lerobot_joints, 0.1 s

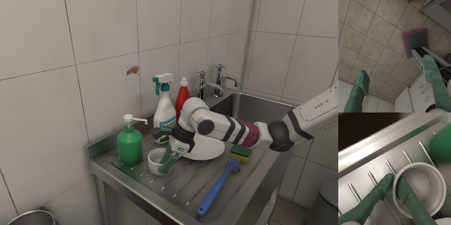R joints 25 26 87 24 -86 6, 550 -368 34, 44 0 -90, 0 -100 0, 5. L joints 14 135 117 -43 84 -157, 271 287 371, 0 0 -100, 0 -100 0, 100. Torso joints 835. Camera 594 198 499, -9 -89 -44, -99 10 1
{"right_j1.pos": 25.5, "right_j2.pos": 25.6, "right_j3.pos": 86.8, "right_j4.pos": 23.9, "right_j5.pos": -85.8, "right_j6.pos": 6.0, "right_grip.pos": 5, "left_j1.pos": 14.4, "left_j2.pos": 135.2, "left_j3.pos": 116.8, "left_j4.pos": -43.0, "left_j5.pos": 84.2, "left_j6.pos": -157.2, "left_grip.pos": 100, "t1.pos": 834.7}

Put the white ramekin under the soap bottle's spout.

{"right_j1.pos": 25.5, "right_j2.pos": 25.6, "right_j3.pos": 86.8, "right_j4.pos": 23.9, "right_j5.pos": -85.8, "right_j6.pos": 5.9, "right_grip.pos": 0, "left_j1.pos": 14.4, "left_j2.pos": 135.2, "left_j3.pos": 116.8, "left_j4.pos": -43.0, "left_j5.pos": 84.2, "left_j6.pos": -157.2, "left_grip.pos": 100, "t1.pos": 834.7}
